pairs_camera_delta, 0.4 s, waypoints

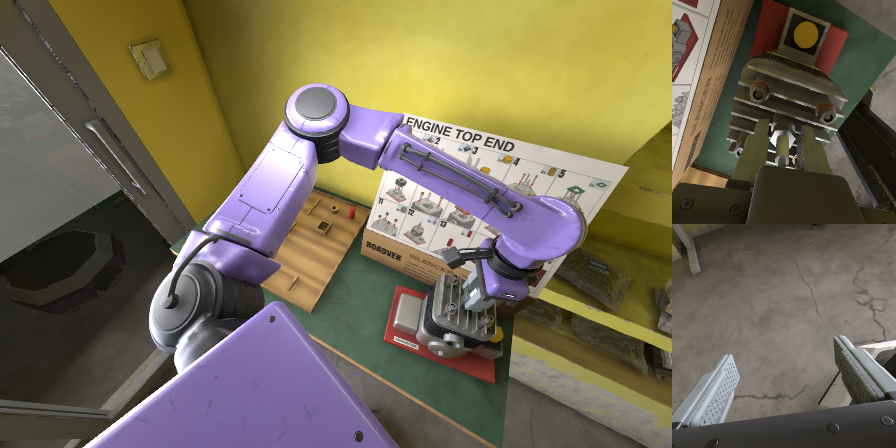R 83 944 517, -61 79 8, -68 -57 47, 94. L 266 139 480, 0 64 77, -22 75 -63, 30. Base. Head 48 50. Camera 1489, 0 -64 -77

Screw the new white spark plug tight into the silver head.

R: position x=+0 y=+0 z=+0 | L: position x=+0 y=-1 z=+0 rotation rx=+0.1 ry=-28.2 rz=-33.5 | base forward=+0 left=+0 turn_left=+0.0
